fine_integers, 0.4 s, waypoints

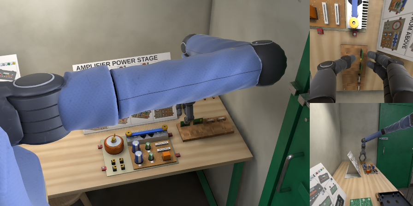R 527 -760 80, 6 0 -100, 100 -5 6, 29, tips 0 -27 176, 15 25 178, -15 25 178. Base. Camera -591 -313 1180, 73 -21 -65, -27 -96 -1
52719,-75970,8042,22426,21385,756,2937,0,-2657,17626,1517,2528,17797,-1517,2531,17790,0,0,0

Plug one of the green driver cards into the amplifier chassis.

52898,-76195,6916,22366,21335,619,2155,0,-2257,17627,1517,2160,17800,-1517,2166,17795,-6,-4,-1
